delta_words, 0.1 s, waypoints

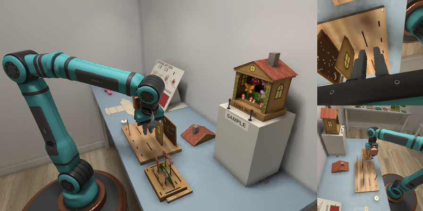R -63 457 695, -12 96 27, -91 0 -42, 15. Camera 587, -2 44 90, 100 3 0

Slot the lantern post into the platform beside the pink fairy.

R left 54 up 1 away 77 tipaway 0
